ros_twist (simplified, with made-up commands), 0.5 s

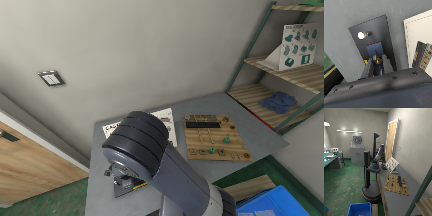R 141 362 46, 0 -1 -100, 88 48 0, 27. Base. Head 9 45. Camera 20 167 765, 70 11 -71, 16 -99 0

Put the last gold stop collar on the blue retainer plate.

twist: {linear: {x: 0.021, y: -0.040, z: 0.115}, angular: {x: 0.00, y: 0.00, z: 0.00}}
gripper: {position: 0.032}
cmd_vel: {linear: {x: 0.000, y: 0.000}, angular: {z: 0.000}}
head: {pan: 0.00, tilt: 0.00}
